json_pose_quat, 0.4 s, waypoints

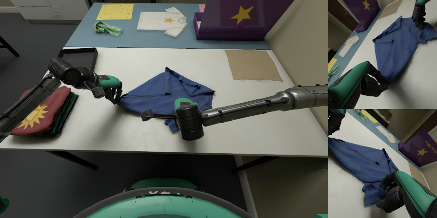R 373 -53 835, 3 0 -100, 99 -12 3, 32, tips 15 23 124, 21 70 125, 4 70 125, -13 70 121, -28 73 109. L 456 194 840, -8 6 -100, -78 61 10, 0, tips 16 -38 125, 22 -50 125, 8 -48 126, -13 -47 122, -27 -49 110. Base. Head 0 51. Camera 122 0 1296, 54 0 -84, 0 -100 0
{"right": {"position": [0.373, -0.053, 0.835], "rotation": [0.011, 0.747, 0.664, 0.012], "gripper": 0.032, "thumb": [0.015, 0.023, 0.124], "index": [0.021, 0.070, 0.125], "middle": [0.004, 0.070, 0.125], "ring": [-0.013, 0.070, 0.121], "little": [-0.028, 0.073, 0.109]}, "left": {"position": [0.456, 0.194, 0.840], "rotation": [0.023, 0.438, -0.897, -0.044], "gripper": 0.000, "thumb": [0.016, -0.038, 0.125], "index": [0.022, -0.050, 0.125], "middle": [0.008, -0.048, 0.126], "ring": [-0.013, -0.047, 0.122], "little": [-0.027, -0.049, 0.110]}, "base": [0.000, 0.000, 0.000], "head": [0.001, 0.892]}

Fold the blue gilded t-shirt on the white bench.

{"right": {"position": [0.370, -0.050, 0.831], "rotation": [0.012, 0.756, 0.655, 0.011], "gripper": 0.031, "thumb": [0.015, 0.024, 0.124]}, "left": {"position": [0.456, 0.193, 0.841], "rotation": [0.018, 0.439, -0.897, -0.043], "thumb": [0.019, -0.072, 0.109], "index": [0.018, -0.030, 0.117], "middle": [0.005, -0.039, 0.121], "ring": [-0.013, -0.048, 0.122]}, "head": [0.001, 0.891]}
